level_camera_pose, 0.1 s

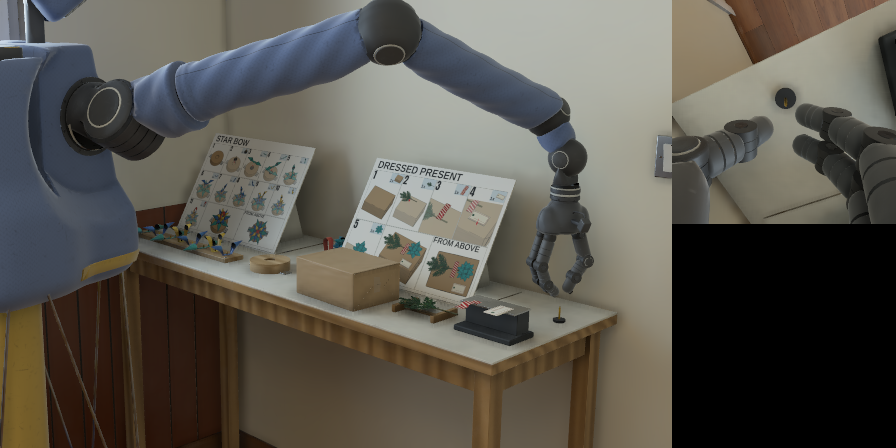R 463 567 1967, -1 100 1, -96 0 -29, 18, tips 0 -21 177, 15 19 178, -15 19 178. Base. Camera 645, 0 22 98, 100 -1 0
R616642742499600501404500471018t500500500i500500500m500500500 B500500500

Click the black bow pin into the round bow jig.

R616643741500600501404500471018
